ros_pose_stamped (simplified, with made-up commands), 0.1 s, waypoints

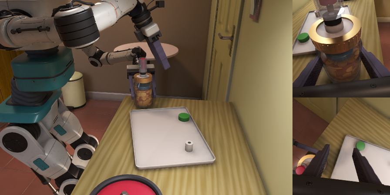R 531 -107 210, 41 13 -90, 30 -95 0, 57. L 456 -55 49, 8 -88 -47, -100 -9 0, 83. Camera 451 -967 481, 2 90 -44, 100 -2 -1
right_pose: {position: {x: 0.5311, y: -0.1073, z: 0.2096}, orientation: {x: -0.964, y: -0.147, z: -0.220, w: 0.035}}
right_gripper: {position: 0.0570}
left_pose: {position: {x: 0.4557, y: -0.0550, z: 0.0485}, orientation: {x: 0.632, y: -0.577, z: 0.382, w: 0.348}}
left_gripper: {position: 0.0833}

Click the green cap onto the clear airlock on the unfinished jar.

right_pose: {position: {x: 0.5750, y: -0.1482, z: 0.1297}, orientation: {x: -0.969, y: -0.098, z: -0.224, w: 0.023}}
left_pose: {position: {x: 0.4557, y: -0.0553, z: 0.0487}, orientation: {x: 0.633, y: -0.578, z: 0.380, w: 0.348}}
left_gripper: {position: 0.0817}
